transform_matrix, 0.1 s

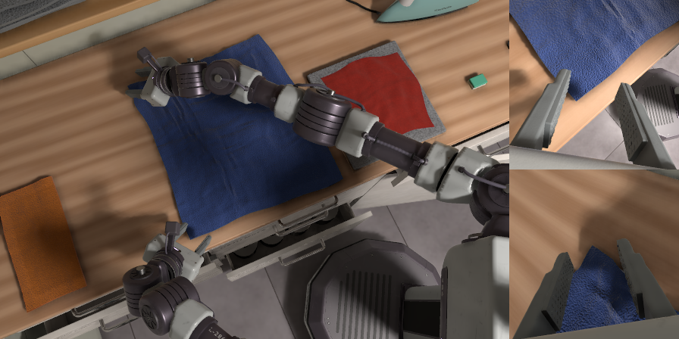R 844 -468 34, 77 -16 -62, -21 -98 0, 50. L 626 -114 55, -23 -59 -77, -93 36 0, 51. Camera 479 5 1097, 3 -26 -96, -99 -13 0
right matrix: 0.606 -0.211 0.767 0.844 -0.133 -0.977 -0.164 -0.468 0.784 -0.003 -0.620 0.034; gripper: 0.050
left matrix: -0.275 -0.935 -0.226 0.626 -0.723 0.356 -0.593 -0.114 0.634 0.001 -0.773 0.055; gripper: 0.051

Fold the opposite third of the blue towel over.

right matrix: 0.607 -0.212 0.766 0.849 -0.132 -0.977 -0.166 -0.473 0.784 0.000 -0.621 0.048
left matrix: -0.275 -0.935 -0.226 0.626 -0.722 0.356 -0.593 -0.114 0.635 0.000 -0.773 0.055
